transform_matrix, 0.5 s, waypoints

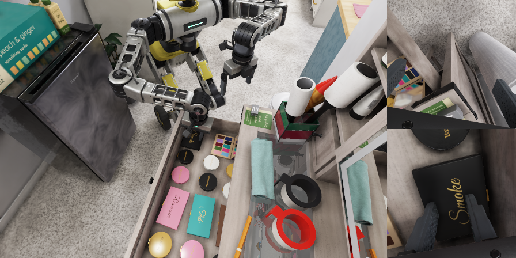R 490 -225 663, -7 -7 -100, -71 -69 10, 36. L 464 -27 826, 0 0 -100, 0 100 0, 110. Camera 895 -458 1397, -49 28 -83, 50 86 -1
right matrix: 0.698 -0.713 -0.068 0.490 -0.716 -0.695 -0.070 -0.225 0.002 0.097 -0.995 0.663; gripper: 0.036
left matrix: -1.000 0.000 0.001 0.464 0.000 1.000 0.000 -0.027 -0.001 0.000 -1.000 0.826; gripper: 0.110

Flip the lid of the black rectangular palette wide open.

right matrix: 0.699 -0.711 -0.072 0.503 -0.715 -0.696 -0.071 -0.212 0.000 0.101 -0.995 0.660
left matrix: -1.000 0.000 -0.001 0.465 0.000 1.000 0.000 -0.027 0.001 0.000 -1.000 0.825
